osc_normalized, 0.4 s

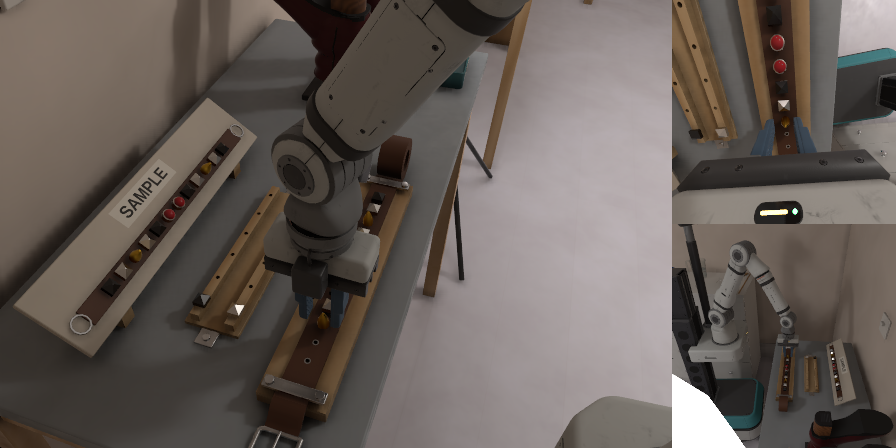R 440 -158 49, 1 0 -100, -100 10 -1, 27. Camera 329 241 586, 17 -70 -70, -97 -24 1

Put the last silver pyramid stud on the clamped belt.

[0.303, 0.018, 0.053, 0.000, 0.000, 0.000, 0.51]
